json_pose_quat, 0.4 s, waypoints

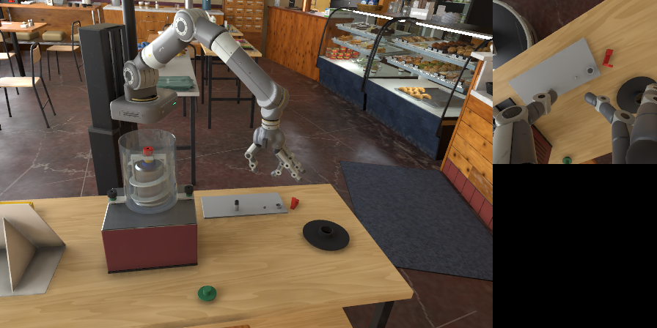R 667 -260 173, 1 5 -100, 99 -13 0, 49, tips 0 -44 176, 30 123 158, 0 28 178, -30 125 157. Base. Camera 800 -1384 787, -16 87 -47, 97 21 6
{"arm": {"position": [0.667, -0.260, 0.173], "rotation": [0.015, -0.751, -0.659, -0.019], "gripper": 0.049, "thumb": [0.000, -0.044, 0.176], "index": [0.030, 0.123, 0.158], "middle": [0.000, 0.028, 0.178], "ring": [-0.030, 0.125, 0.157]}, "base": [0.000, 0.000, 0.000]}

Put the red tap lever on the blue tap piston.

{"arm": {"position": [0.756, -0.231, 0.124], "rotation": [0.022, -0.787, -0.616, -0.044], "gripper": 0.030, "thumb": [0.000, -0.031, 0.175], "index": [0.030, 0.125, 0.157], "middle": [0.000, 0.023, 0.177]}}
